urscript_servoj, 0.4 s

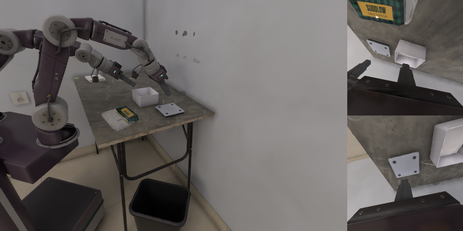R joints 49 11 97 4 38 -6, 386 -545 872, 39 -39 -83, 70 71 0, 0. L joints -59 34 72 -20 24 31, 424 -341 878, 52 -58 -63, 70 71 -8, 0. Torso joints 396. Camera -386 -733 1184, 86 17 -48, 23 -97 6
servoj([0.8513, 0.1935, 1.6968, 0.0631, 0.6626, -0.1085]) # right
rq_move(255) # right
servoj([-1.0235, 0.5984, 1.2558, -0.3481, 0.4225, 0.5369]) # left
rq_move(255) # left
set_torso([0.396])

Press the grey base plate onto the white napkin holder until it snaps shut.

servoj([0.8508, 0.1899, 1.6796, 0.0611, 0.6830, -0.1060]) # right
servoj([-1.0224, 0.5962, 1.2377, -0.3313, 0.4411, 0.5184]) # left
set_torso([0.380])
